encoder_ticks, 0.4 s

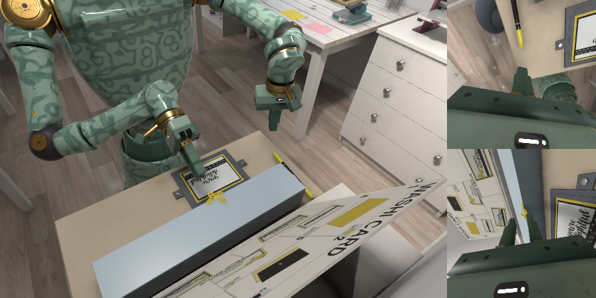R joints 53 19 -66 114 22 -107 10, 567 -51 105, 90 1 -43, -43 -1 -90, 24. L joints 69 36 -53 99 121 -141 77, 517 208 85, 1 0 -100, -48 -88 -1, 0. Torso joints 272. Base. Camera 945 -219 616, -58 36 -73, 53 85 0
2652,2266,1300,3347,2297,835,2167,24,2833,2454,1446,3178,3425,442,2925,0,272,0,0,2048

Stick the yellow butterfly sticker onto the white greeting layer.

2646,2289,1173,3248,1973,991,2287,24,2833,2454,1446,3178,3425,442,2925,0,272,0,0,2048
